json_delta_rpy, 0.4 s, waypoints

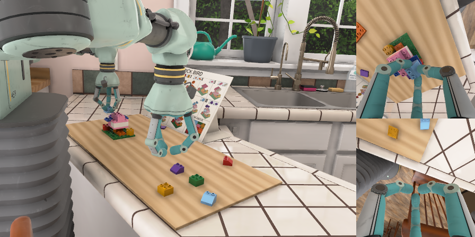R 451 -268 194, 0 0 -100, 30 -96 0, 12, tips 0 -14 133, 12 7 133, -12 7 133. L 324 384 119, 0 -2 -100, -92 -39 1, 21, tips 0 12 141, 21 -5 145, -21 -6 144. Base. Camera 345 -838 442, 21 94 -28, 98 -20 5

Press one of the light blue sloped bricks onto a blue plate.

{"right": {"position": {"x": -0.1, "y": 0.2, "z": 0.1}, "thumb": {"thumb_x": 0.0, "thumb_y": 0.8, "thumb_z": -0.6}, "index": {"index_x": 0.1, "index_y": -0.1, "index_z": 0.2}, "middle": {"middle_x": 0.1, "middle_y": 0.2, "middle_z": 0.2}}, "left": {"position": {"x": -0.1, "y": 0.1, "z": -12.8}, "rotation": {"roll": 1.3, "pitch": -2.2, "yaw": 0.0}, "grip": 0.04, "thumb": {"thumb_x": 0.0, "thumb_y": -0.2, "thumb_z": -0.1}, "index": {"index_x": -18.0, "index_y": 3.0, "index_z": -8.0}, "middle": {"middle_x": 17.1, "middle_y": 3.2, "middle_z": -7.0}}}
